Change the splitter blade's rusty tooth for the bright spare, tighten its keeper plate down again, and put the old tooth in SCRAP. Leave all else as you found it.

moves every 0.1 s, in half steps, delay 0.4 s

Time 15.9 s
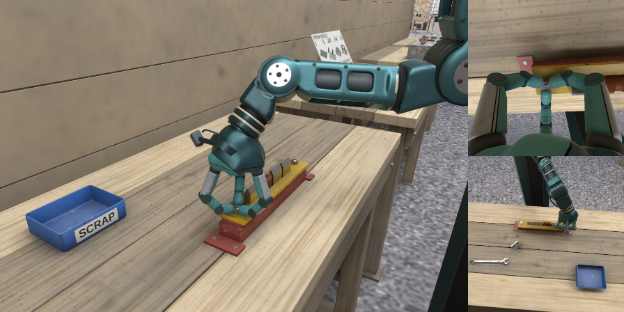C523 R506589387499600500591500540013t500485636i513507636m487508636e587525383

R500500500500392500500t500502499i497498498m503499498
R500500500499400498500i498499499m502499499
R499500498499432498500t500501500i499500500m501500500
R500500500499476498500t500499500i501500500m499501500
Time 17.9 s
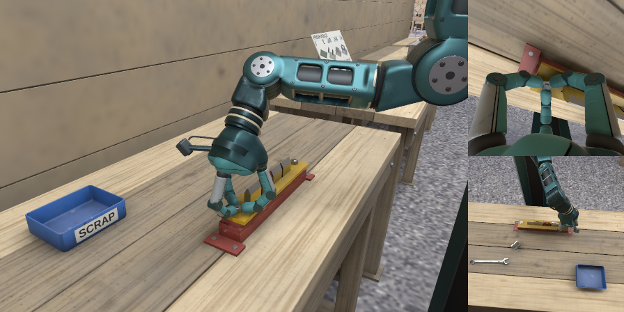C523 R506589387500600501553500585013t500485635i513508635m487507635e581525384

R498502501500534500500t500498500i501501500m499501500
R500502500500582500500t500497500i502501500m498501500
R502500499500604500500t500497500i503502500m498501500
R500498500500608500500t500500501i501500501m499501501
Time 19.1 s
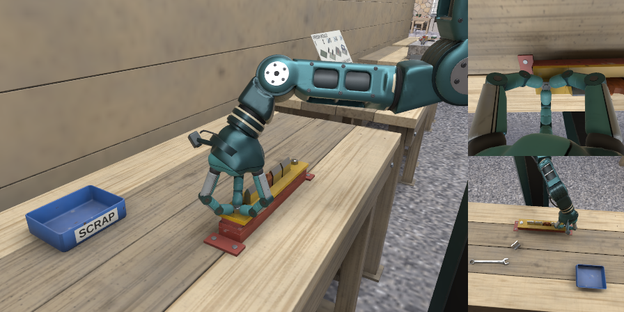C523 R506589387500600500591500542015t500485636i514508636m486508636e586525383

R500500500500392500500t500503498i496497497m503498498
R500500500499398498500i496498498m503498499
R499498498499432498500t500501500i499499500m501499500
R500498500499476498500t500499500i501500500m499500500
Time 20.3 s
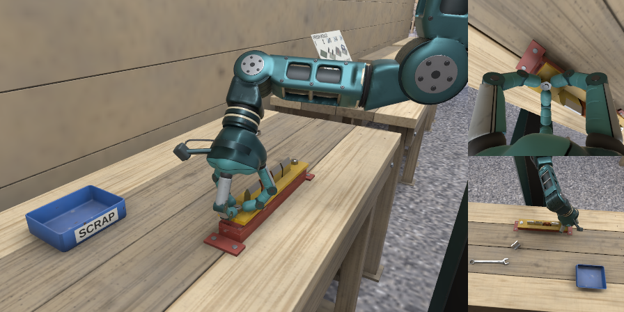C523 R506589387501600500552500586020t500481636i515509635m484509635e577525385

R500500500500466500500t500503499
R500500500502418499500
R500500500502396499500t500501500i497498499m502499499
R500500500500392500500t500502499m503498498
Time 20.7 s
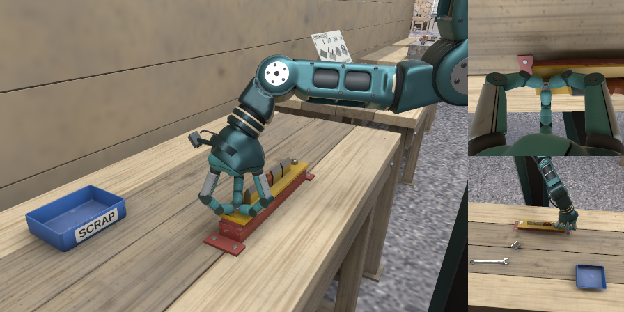C523 R506589387500600500591500542013t500485635i513507634m487508635e586525383

R500502500499392498500i496497498m504498498
R500502500499398498500i496498498m503498498
R500500500499432498500t500501500i499499500m501499500
R500500500499476498500t500499500i501500500m499500500
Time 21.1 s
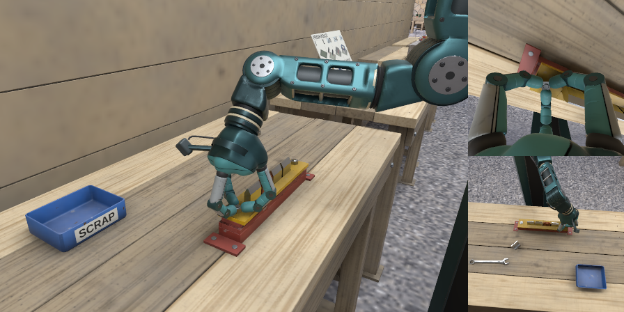C523 R506589387500600501553499585013t500485635i513507635m487508635e581525384

R500502500500534500500t500498500i501501500m499501500
R500502500500582500500t500498500i502501500m498501500
R502500499500604500500t500497500i503502500m498501500
R500498500500608500500t500500501i500500501m499500501
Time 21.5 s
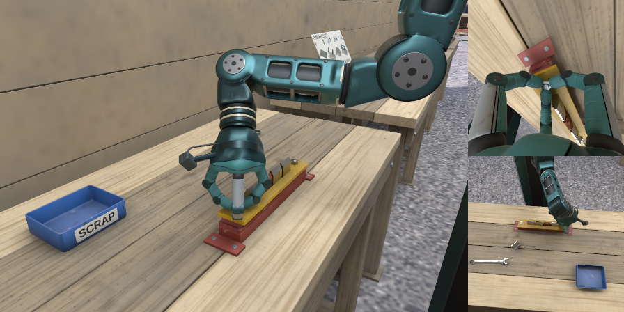C523 R506589387500600500496500600013t500485635i513507635m487508635e569524387

R500500500501608502500t500503500i497498499m503498499
R500500500501600502500t500505498i493496497m506497497
R499500498499568503500t500505497i493496496m506496496
R499498498499532503500t500504498
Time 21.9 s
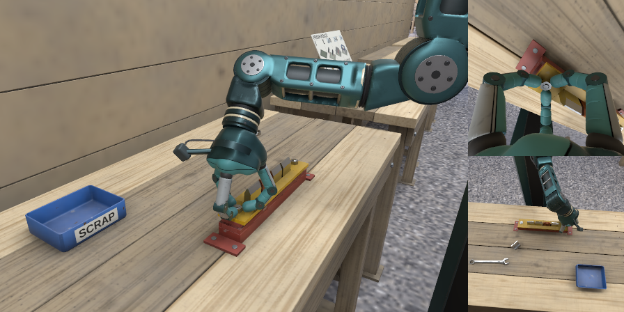C523 R506589387501600500552499586019t500482635i515509635m484509635e577525385

R499498498501510502500m505497498
hold
Ri495497497m504498498
hold
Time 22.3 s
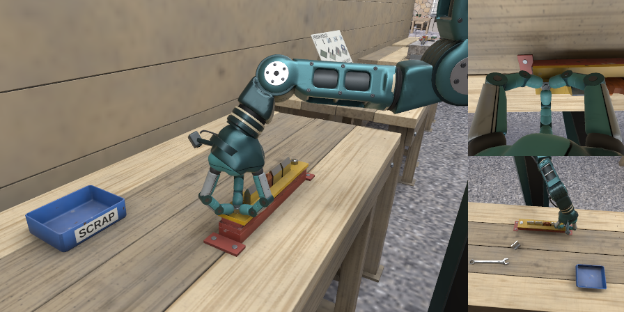C523 R506589387500600500591500541013t500485635i513507635m487508634e586525383

R500500500500492500500t500501499i496498498m503499499
R500502500502456499500i497498498m502499499
R500502500502416499500t500501500i498499499m501500500
R500500500499396498500t500500501i499499499
R500500500499392498500t500501500i498499499
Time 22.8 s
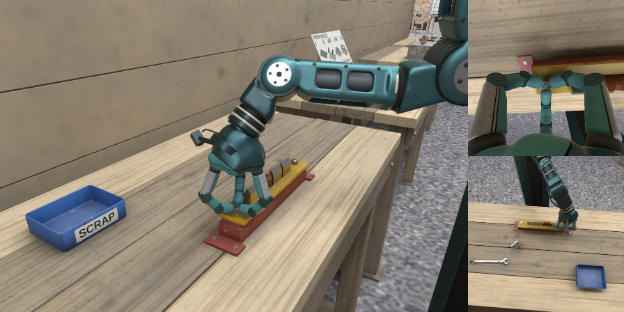C523 R506589387500600500592500539013t500486635i513507635m487507635e587525383

R500502500500392500500i497498498
R500502500500398500500i498499498
R500500500499432498500t500501500i499500500
R500500500499476498500t500499500i501500500m499500500
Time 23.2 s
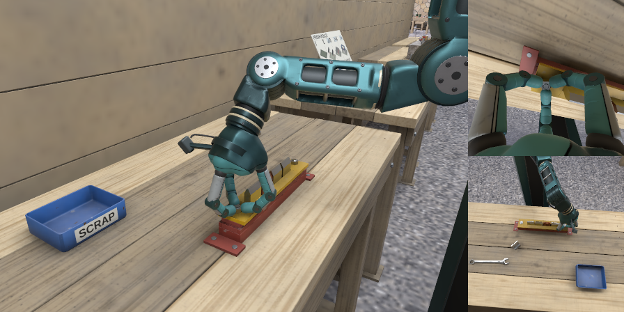C523 R506589387500600501561499579014t500485636i513508636m487508635e581525384

R500502500499534498500t500498500i501501500m499501500
R500502500500582500500t500497500i502501500m498501500
R500500500500604500500t500497500i503502500m498501500
R500498500501608502500t500500501i501500501m499501501
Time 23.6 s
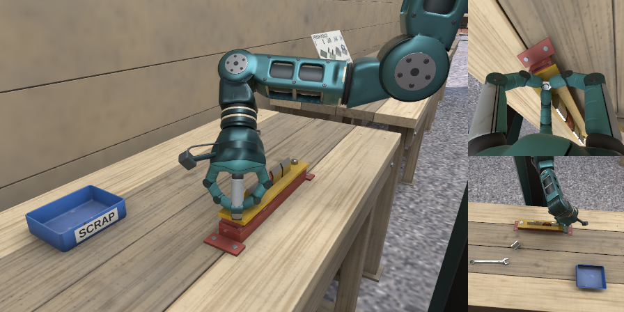C523 R506589387500600500498500600014t500485636i513508636m487508635e569524387

R500500500501608502500t500503499i497498499m502499499
R499500498501600502500t500506498i494496497m505497498
R499500498499568503500t500506497i493496496m507496496
R499500498499524503500
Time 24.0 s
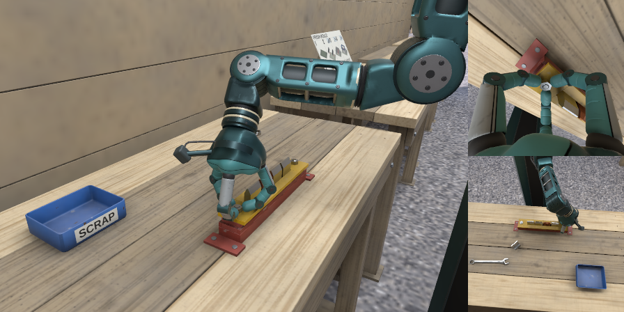C523 R506589387501600500543500590019t500482636i515509636m485509635e577525385

R500500500500466500500i494497496
R500500500502420499500i495497497
R500500500500396500500m505497498
R500500500500392500500m504498498
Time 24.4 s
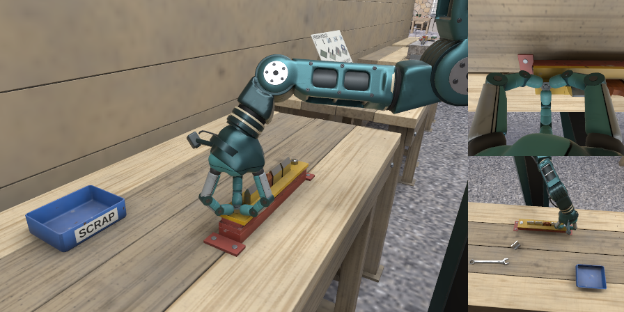C523 R506589387500600500590500544013t500485635i513507635m487508635e587525383

R500500500499392498500t500502499i496498498
R500500500499398498500i497498498m503499498
R500500500499432498500t500501500i499499500m501499500
R500500500500476500500t500499500i501500500m499500500
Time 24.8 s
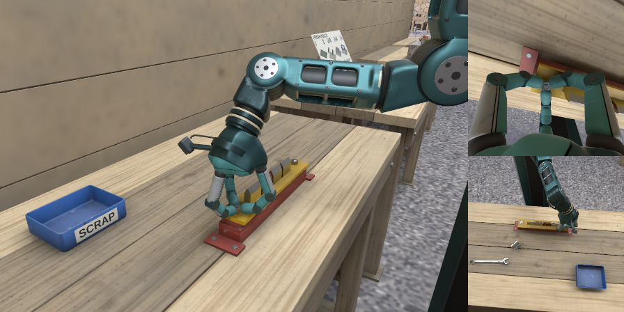C523 R506589387500600501562500579013t500486635i513507635m487508635e581525384

R500500500500534500500i501501500
R500500500500580500500t500498500i502501500m498501500
R500500500500604500500t500497500i502501500m498501500
R500500500500608500500t500500501i501500501m499500501
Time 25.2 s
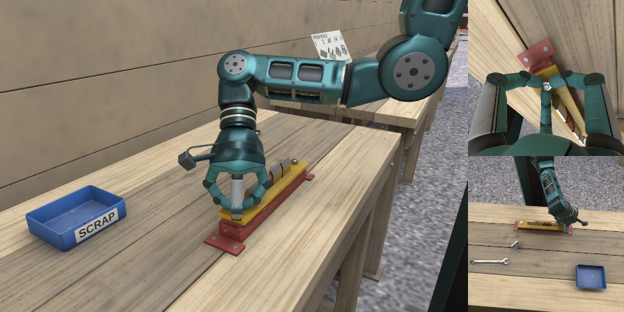C523 R506589387500600500498500600013t500485636i513507635m487508635e569524387

R500500500501608502500t500503499i497498499m503498499
R500500500501602502500t500505498i494497497m506497497
R499498498499568503500t500505497i493496496m507496496
R499498498499524503500
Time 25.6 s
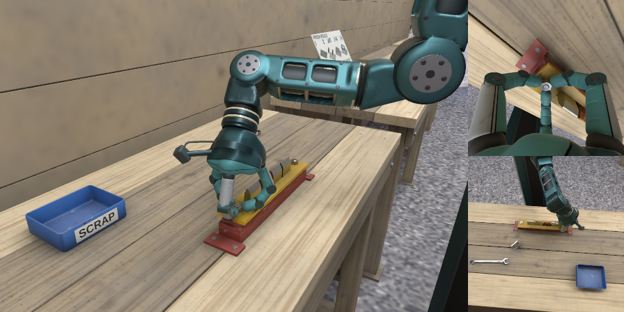C523 R506589387501600500543499590018t500483636i515509636m484509636e577525385

R500500500500466500500t500504498
R500500500502418499500
R500498500500396500500i496497497m504498498
R500498500500392500500t500503498i497498498m503498498
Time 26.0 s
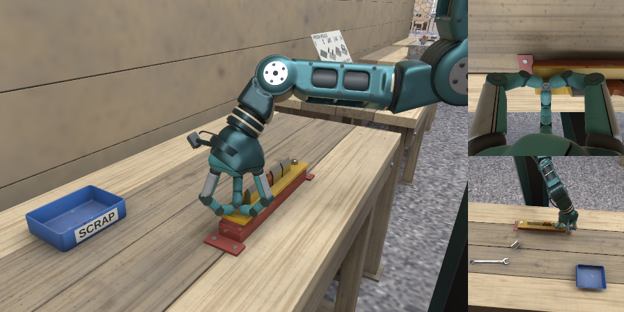C523 R506589387500600500590500543013t500485635i513507635m487508635e586525383

R500500500500392500500t500502499m503498499
R500500500499398498500t500501499i498499499m502499499
R500498500499432498500t500501500i499500500m501500500
R500498500499476498500t500499500i501500500m499500500
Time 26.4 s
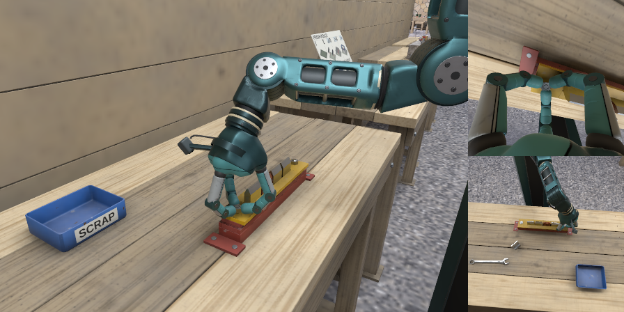C523 R506589387500600501561499579013t500485635i513507635m487508635e581525384

R500500500500534500500t500499500
R500500500500582500500t500498499i502501499m498501499
R502500499500604500500t500498500i502501500
R502500499500608500500t500500501i500500501m500500501
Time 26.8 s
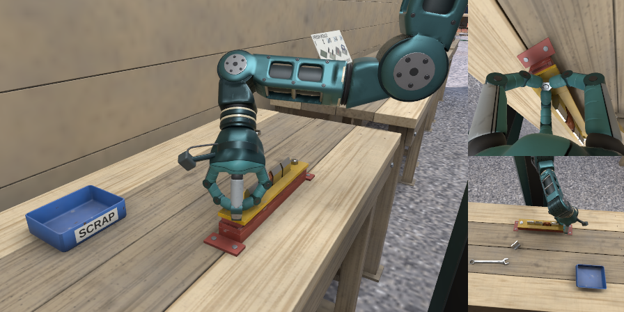C523 R506589387500600500498500600014t500485636i513507636m486508636e569524387

R500500500501608502500t500503499i497498499m503498499
R500500500501600502500t500505498i494496497m506497498
R499500498499568503500t500505497i493496496m507496496
R499498498499524503500
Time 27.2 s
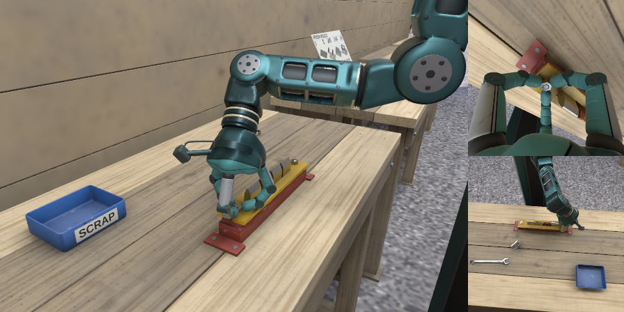C523 R506589387501600500543499590018t500483636i515509635m484509635e577525385

R500498500500466500500t500504498
R500500500502418499500
R500500500502396499500t500503498i495497497m504498498
R500500500500392500500t500502499i496498498m503498499
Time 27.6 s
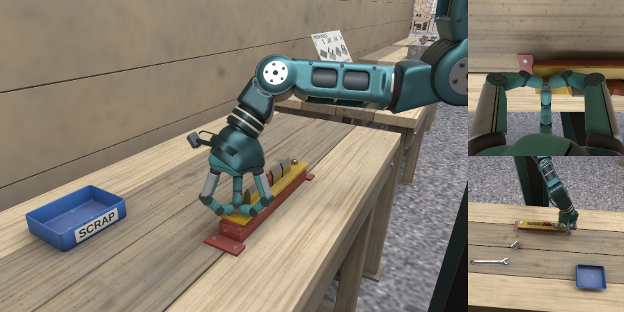C523 R506589387500600500590500544013t500485635i513507635m487508635e586525383

R500500500498392501500i497498498m502499499
R500500500498398501500t500501500i498499499
R500500500499432498500t500501500i499500500m501500500
R500500500501476497500t500500499i501500500m500500499
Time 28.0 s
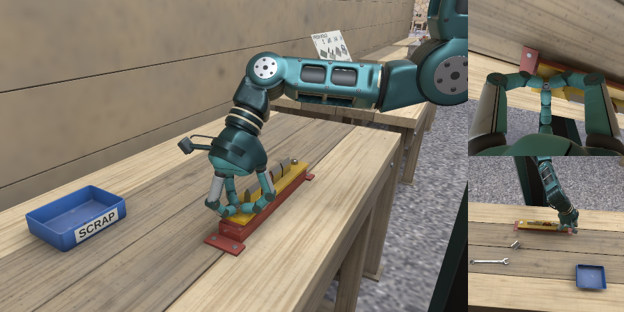C523 R506589387500600501561499579013t500486635i513507635m487507635e581525384

R500500500502534499500t500499500m499501500
R500500500500582500500t500498500i502501500m498501500
R500500500498604501500t500497500i502501500m498501500
R500500500500608500500t500500501i500500501m500500501
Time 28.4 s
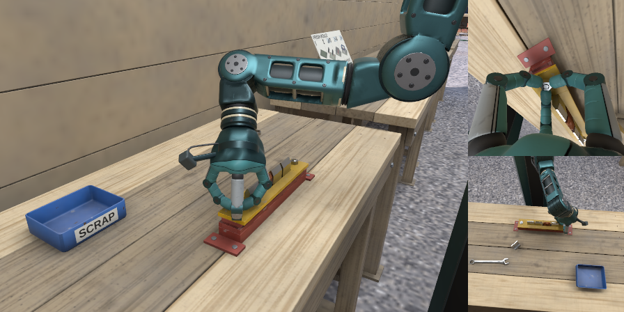C523 R506589387499600500498500600014t500485636i513508636m487508636e569524387

R500500500500608500500t500503499i497498499m503498499
R500500500501600502500t500506498i494496497m506497497
R499498498501566502500t500506497i493496496m507496496
R499498498501532502500
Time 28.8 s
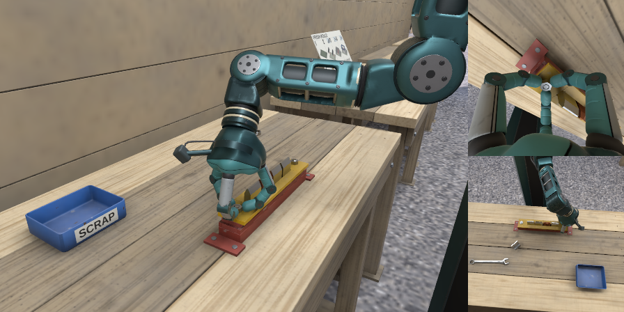C523 R506589387500600500543500590018t500483636i515509636m484509636e577525385

hold
Rt500502498i496498497m503498498
Rt500502499i497498498m502499499
Rt500501500i498499499
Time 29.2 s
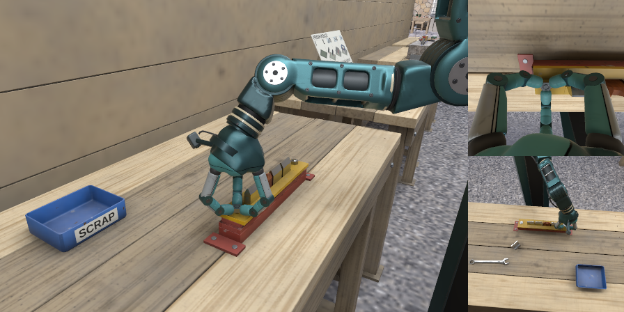C523 R506589387501600500590499544013t500486636i513507636m487508635e586525383

R500498500500494500500m501500500
R502500499500458500500t500500499i499499500
R500500500500416500500t500500499
R500500500499396498500i499500499m500501500
R500500500499392498500
